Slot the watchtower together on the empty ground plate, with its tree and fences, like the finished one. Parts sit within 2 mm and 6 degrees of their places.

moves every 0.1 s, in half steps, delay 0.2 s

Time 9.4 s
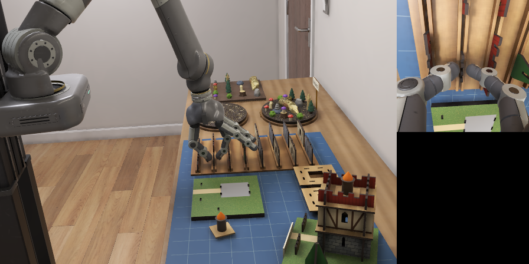C522 R501649560512599499599488497007t500484676i530625657m500514678r470624657e451491575

Rt500502499m500498499
Rt500508496i500496503m500487494r500497503
Rt500516492i500493506m500475487r500493506
Rt500521489i500493506m500468482
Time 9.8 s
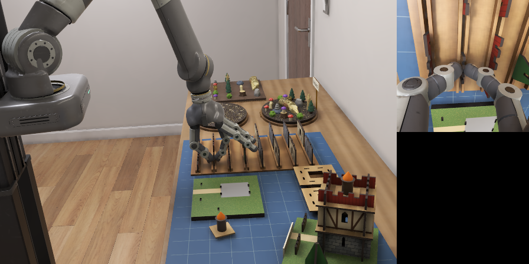C522 R501649560512599499599488497001t500487676i530625657m500511679r470624657e452492574

R500498500i500492506m500470482r500492506
R500482500501500497500t500521489i500492506m500470482r500492506
R499462498i500492506r500492506
R498440495500500496500i500492505m500470483r500492505
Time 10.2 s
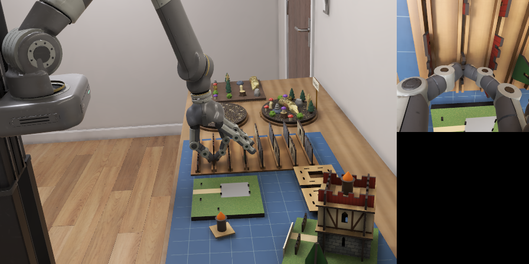C522 R501649560512599499599488497000t500489675i530616664m500509677r470616664e452492574

R495430485499500492500i500492505r500492505
R489446450500500489500t500520490i500492505r500492505e465452456
R483472422500500489500i500492505r500492505e494462431
R485494426499500492500i500492505r500492504e510476432
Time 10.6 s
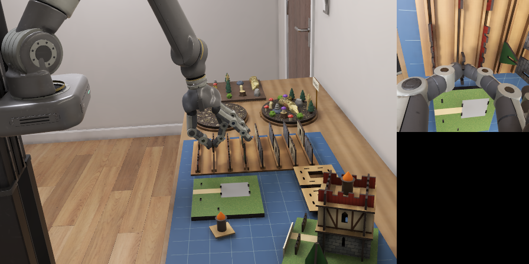C522 R501637559516599500599484498000t500489675i530607670m500509677r470608670e443483572

R490502448500500496500e513488444
R492504462500500496500e511492451
R490504463498500496500i500499500r500496502e511494456
R490504458498500496500e508496468
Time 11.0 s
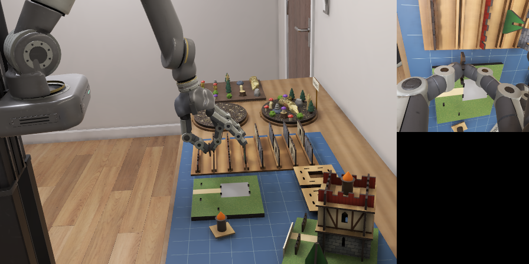C522 R498634543523597500597477498000t500489675i530598675m500509677r470598675e443477557

R488506453500500496500e508506499
R486510449499500494500i500499500e512514523
R489510446499500494500i500498501e516518526
R489512435499500492500e525526522
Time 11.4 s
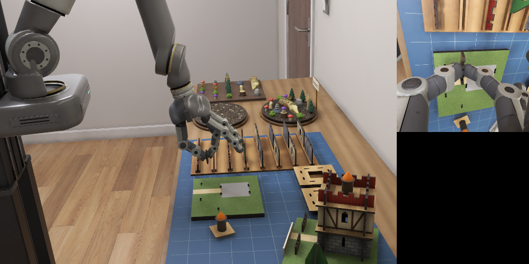C522 R496635535526597500597474497000t500489675i530598675m500509677r470595676e445477551

R484518420500500489500e543540523
R481524412500500489500e559554515
R485530421498500490500e562558501
R489532439499500492500e555554491
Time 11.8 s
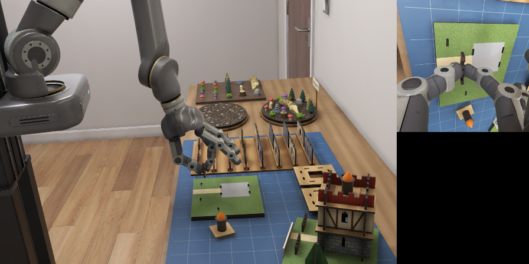C522 R493639517533595499594467497000t500489675i530596676m500509677r470595677e452483556

R490528463499500494500
R495522483
R498516495
R499510498
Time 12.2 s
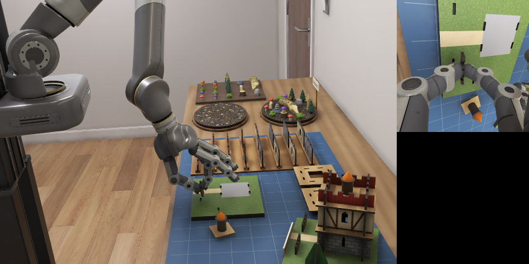C522 R491645506538593499593462498000t500489675i530596676m500509677r470595677e464494555

hold
hold
R495504502499502498500
R488508503
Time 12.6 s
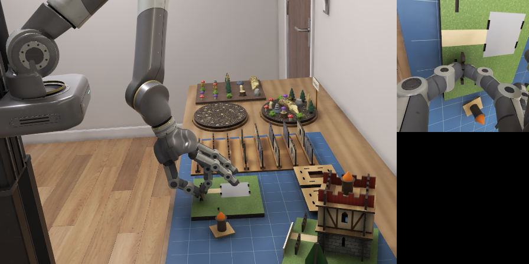C522 R491647506538593499593462498000t500489675i530596676m500509677r470595677e466497556

R489508500499500498500
R493506499
R498506501502500504500
R501504502502500510500
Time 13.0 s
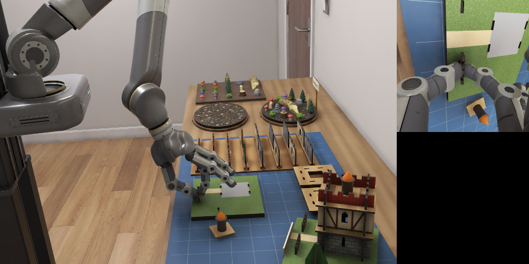C522 R489648506539592498592461497000t500489675i530596676m500509677r470595677e467500557

R505502502502500519500
R507502501501500526500
R508502499501500528500
R508502499501500526500
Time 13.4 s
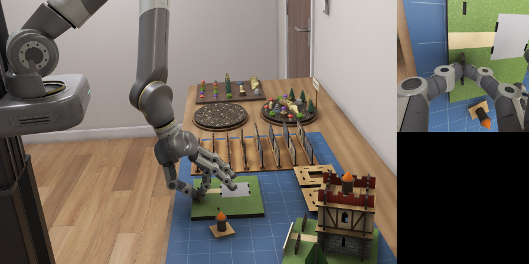C522 R489649506530596499595470496000t500489675i530596676m500509677r470594677e466497555

R508502499500500520500e499488468
R506504499499500513500e504498483
R504506498
hold
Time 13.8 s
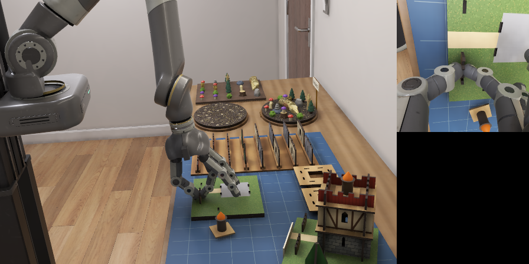C522 R491649506513599499599487497000t500489675i530596676m500509677r470594677e464492547

R500504500501500502500
hold
hold
hold
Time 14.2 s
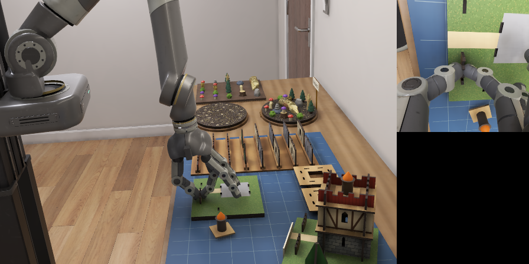C522 R491649506511599499599489497000t500489675i530596676m500509677r470594677e465492546

R500502500t500511495m500482492
R500500500t500501500m500498500
Rt500499500m500501500
R500498500t500498500m500502500
R498484501t500497499m500503499
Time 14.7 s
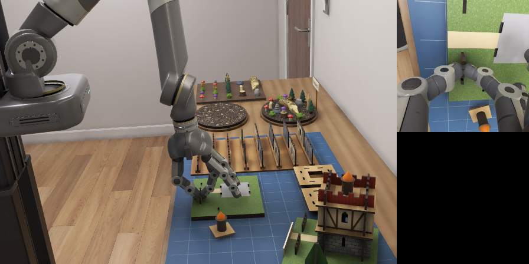C522 R491649506511599499599489497000t500488675i530596676m500509678r470594677e465492546

R500468509t500493499i500507497m500507499r500507497
R499464538t500486500i500517490m500514500r500517491
R501468567t500488501i500521487m500512501r500521487
R499476588t500492501i500519487r500519487
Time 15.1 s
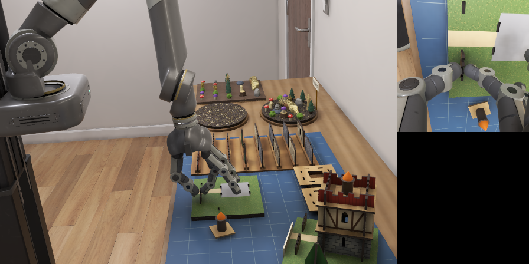C522 R491646506511599499599489497005t500485675i530597676m500513677r470596676e462489547

R499482597i500514489r500513491e454484568
R500486600i500508493r500510492e453490571
R500490600i500505496e455494566
R500492600r500503497e456498563
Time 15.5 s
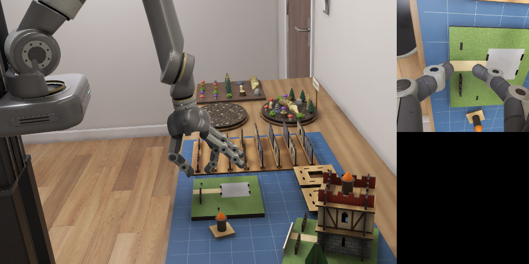C522 R491640524511599499599489497027t500474676i530619662m500524678r470618662e452484560

R500494600i500502499r500504496e454502564
R499496603502498499500e453506562
R501498602r500505496e453510562
R500500600i500501499r500503497
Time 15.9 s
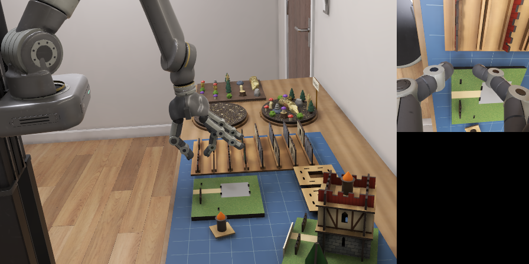C522 R490638547511599499599489497027t500474676i530625657m500525678r470621660e441484574

R499502601r500504497
R500504600r500501499
R501508598
R501512587501500497500e464528548
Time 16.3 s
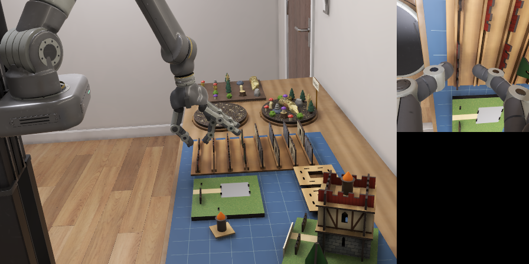C522 R490638570511599499599489497027t500474676i530623659m500525678r470624657e431487588

R501514572r500501498
R499516546
R501518526r500503497
R500516511r500503497
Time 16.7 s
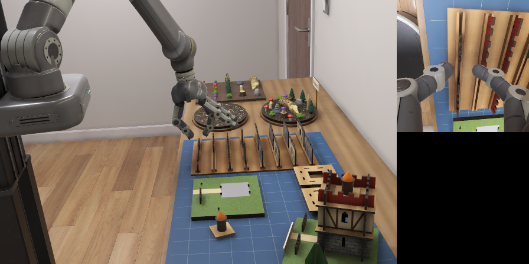C522 R490640589512599499599488497027t500474676i530623658m500525678r470622659e422493599

R501510502r500503497
Rr500503497
Rr500503497
Rr500503497
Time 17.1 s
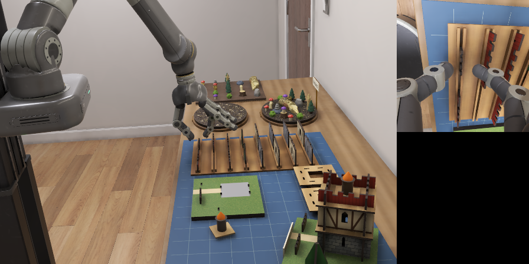C522 R490643593512599499599488497027t500474676i530623658m500525678r470621661e423496601

hold
R500502500t500504500m500495500r500506495
R500510500t500505500m500494500
R500520500t500505500
R500524500t500505500m500494500
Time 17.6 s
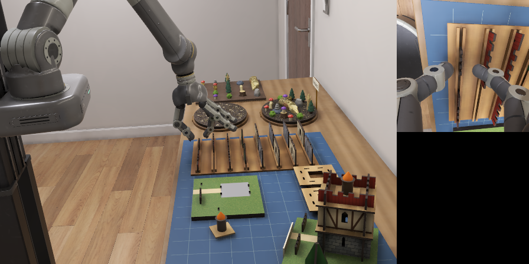C522 R490644593512599500599488497026t500474676i530623658m500524678r470618662e423496601

R500522500t500505500m500494500
R500514500t500505500m500494500
R500508500t500505500m500494500
Rt500505500m500494500
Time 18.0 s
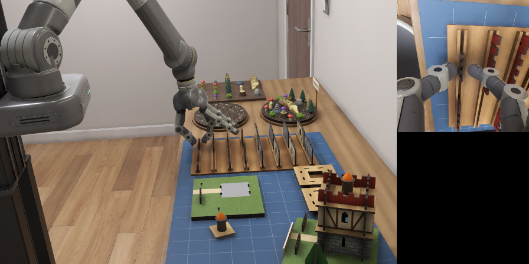C522 R490648593512599500599488497015t500479676i530623658m500518678r470624657e426498602

Rt500505500m500494500
Rt500505500m500495500
R500500500t500501500m500498499
Rt500508496i500499500m500486493r500498501
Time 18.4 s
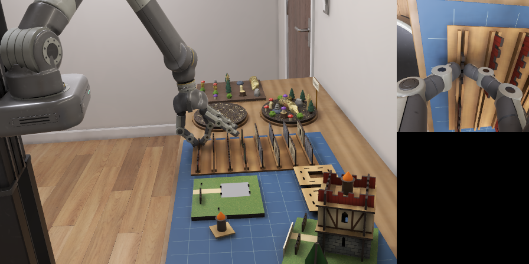C522 R490650593512599500599488497002t500485676i530623658m500510679r470624657e427499602

Rt500515492i500496503m500475486r500495504
Rt500521489i500493506m500468481r500492507
R500496500i500493505r500492506
R499482498i500494504r500492506
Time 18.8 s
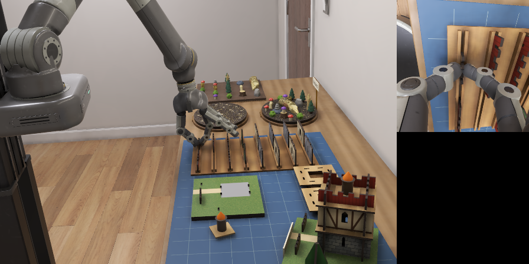C522 R490650593512599500599488497000t500487675i530619662m500508678r470622659e427499602

R499464492499500498500i500495504m500469482r500492506
R500454465499500494500i500492505r500492505
R499454437500500491500i500492505r500492505e492452458
R501464412500500491500i500495503r500492505e514448442
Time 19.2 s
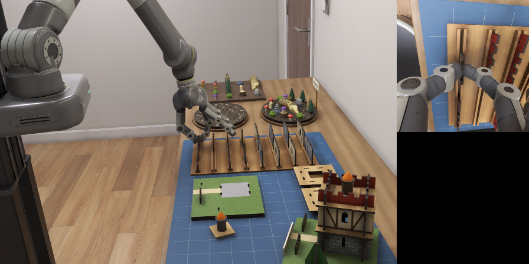C522 R490645592513599500599487497000t500488675i530611668m500508678r470613666e425496601

R499478404500500489500i500496502r500492505
R500492415498500490500
R498498431499500494500i500497502r500496502e536476438
R498500442499500494500i500496502e521492469
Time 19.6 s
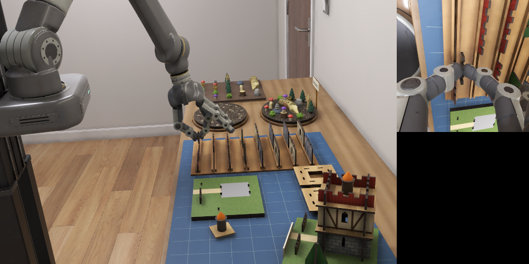C522 R491638575521598500598479497000t500488675i530604672m500508678r470604672e428484587

R497504438498500495500e505512511
R496506425499500492500i500499500r500498501e499534548
R500506415500500489500i500499500e510544552
R502510405500500489500i500498501
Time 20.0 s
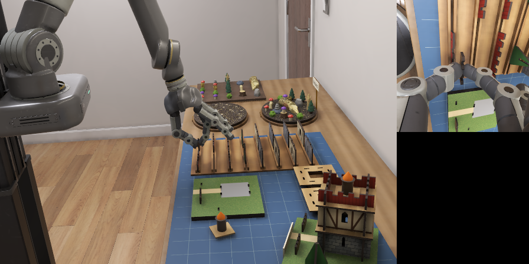C522 R490638560525597499597475497000t500488675i530599675m500508678r470599675e433482580

R501518397499500487500
R501522408499500487500i500497501r500499500
R500524426498500490500
R499526448499500494500
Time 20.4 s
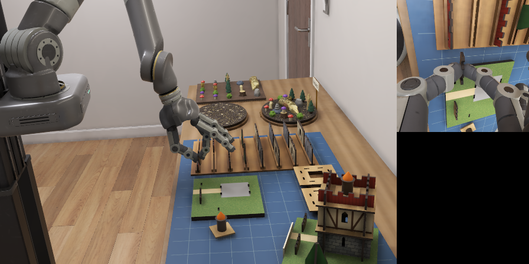C522 R491640539533594499594467497000t500488675i530598675m500508678r470598675e440494589

R498526470500500496500i500499500r500498501
R499520487
R499512498
hold
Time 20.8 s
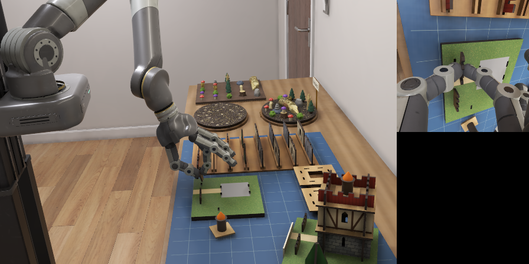C522 R491646527539592499592461497000t500488675i530595676m500508678r470597676e451507591

hold
hold
R498504501
R496508500501500497500
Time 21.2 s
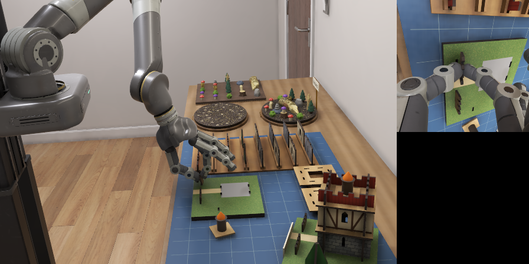C522 R491647527539592499592461497000t500488675i530594676m500508678r470595677e453509591

R493508499
R493506499
R496504502502500505500e506488484
R500502500500500511500e506474473
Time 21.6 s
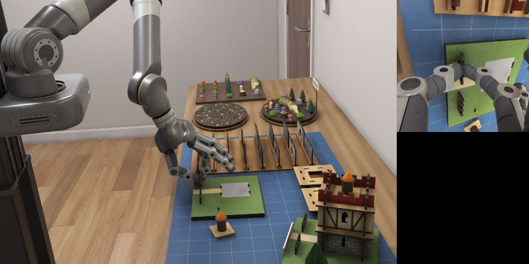C522 R490649527540592499592460497000t500488675i530594676m500508678r470595677e453511592

R504502500502500519500
R507502501501500528500
R511502500500500530500
R510504498501500528500
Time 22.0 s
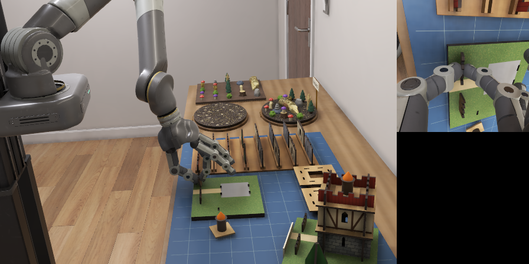C522 R490649527530595500595470496000t500488675i530594676m500508677r470595677e455507587

R508504499500500520500
R504504498499500512500
R502504499
hold
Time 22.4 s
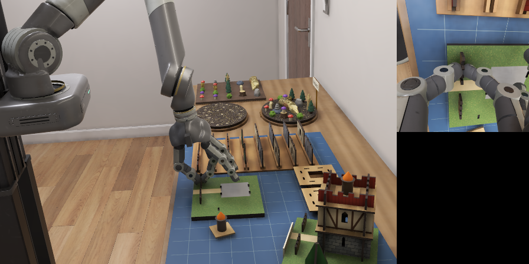C522 R491649527513599500599487496000t500488675i530594676m500508677r470595677e457500577

hold
R500502500t500514493m500476487
R500500500t500505498m500491497
Rt500499500m500501500
R500498500t500498500m500502500
R500484500t500497500m500503500
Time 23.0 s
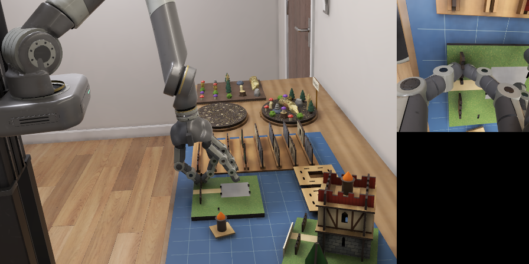C522 R492649527512599500599488496000t500487675i530594676m500508678r470595677e457500577

R503468503t500496500m500503500
R520456520t500486500i500514493m500514500r500515492
R538452536501500502500t500489501i500517491r500517491
R554456553i500521488r500517490
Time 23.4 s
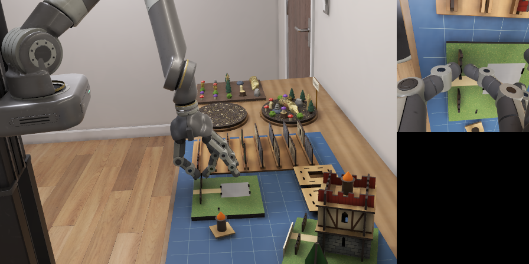C522 R492644527512599500599488496005t500484675i530595676m500512678r470595677e455497577

R563462560499498503500i500517488r500514490e467508545
R565468563i500513490r500510492
R566474565t500499500i500508493r500511491
R568480566501500502500i500505496
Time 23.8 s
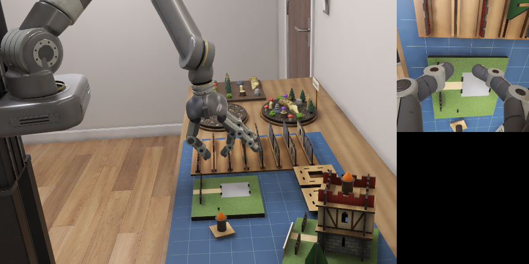C522 R505635539510599500599490497027t500474676i530618663m500524678r470615665e447494583

R569486563
R561496558i500501499r500502498e507536530
R550504548500500500500e509536525
R532512532
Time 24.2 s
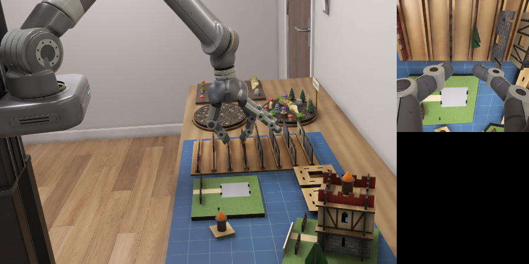C522 R519631554509600500600491497028t500474676i530625657m500525678r470624658e445500590

R517518514i500503497
R507516506
R503510501
R499504498500498500500
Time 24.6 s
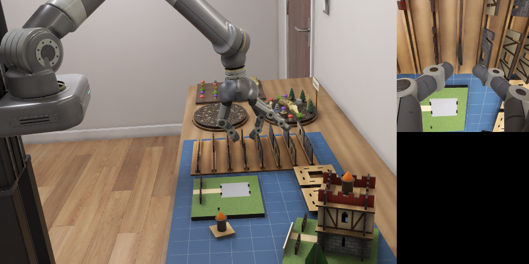C522 R526634560508600500600492497028t500473676i530621660m500525678r470624657e447506594

hold
Ri500504496
hold
R500502500t500505500i500503497m500496500
R500512500m500495500
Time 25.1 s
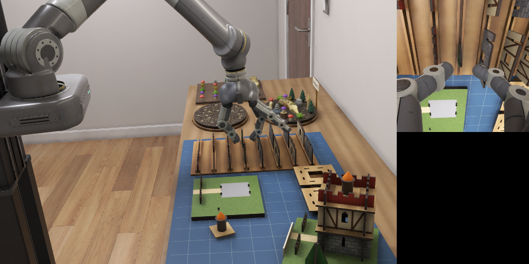C522 R526635560509600500600491498028t500473676i530622659m500525678r470625657e448507594

R499524498t500505500m500495500
R499530498t500505500m500495500
R500526500t500505500m500495500
R500518500t500505500m500495500
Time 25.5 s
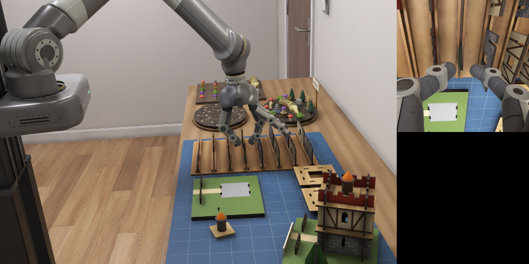C522 R525639559508600500600492498019t500478676i530621660m500520678r470625657e449508594

R500510500t500505500m500495500
R500504500t500505500m500495500
Rt500505500m500495500
Rt500505500m500495500
